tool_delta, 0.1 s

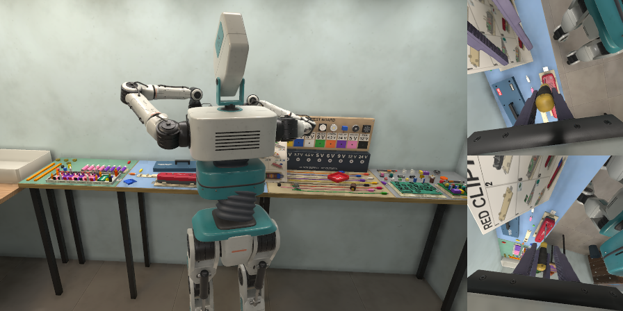R -67 458 1464, -66 73 -16, 24 0 -97, 44. L -182 488 1439, 0 100 0, -15 0 -99, 35. Base. Camera 712, 1 35 94, 100 -2 0

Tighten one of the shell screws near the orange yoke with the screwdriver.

R500500500500500500500 L500499506500500503466
